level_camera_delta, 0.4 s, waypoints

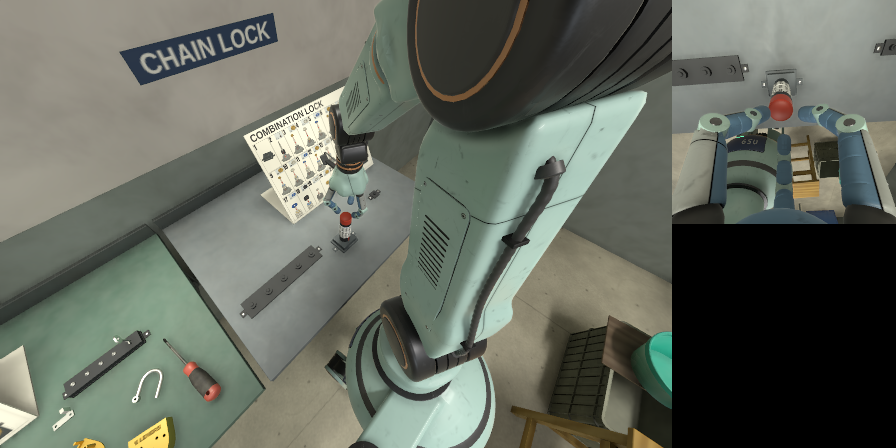R 32 499 409, 1 100 0, 98 -1 21, 37, tips 0 -26 146, 23 14 146, -23 14 146. Base. Camera 672, 0 82 58, 100 0 0

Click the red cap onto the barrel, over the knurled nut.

R526458525500500500504t500498501i501500501m498501501 B500500500
